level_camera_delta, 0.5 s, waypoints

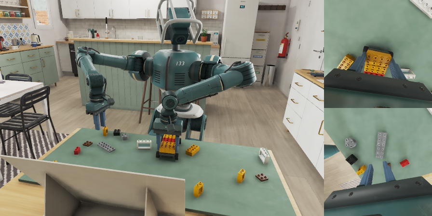R -277 438 894, 0 100 0, -37 0 -93, 29. L 28 482 782, -1 100 1, -99 -1 17, 62. Base. Camera 546, 0 36 93, 100 -1 0

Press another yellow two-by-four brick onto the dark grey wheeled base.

R500500500 L500511500500500500489 B500500500
